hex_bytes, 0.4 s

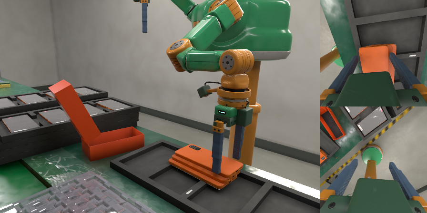R -58 -30 962, 0 100 0, -5 0 100, 80. L 160 274 508, 0 100 1, -71 1 -71, 80. Camera 331, 0 27 96, 100 -1 0

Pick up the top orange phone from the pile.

7FC80C7FF8008008000008007FE89C800800800000
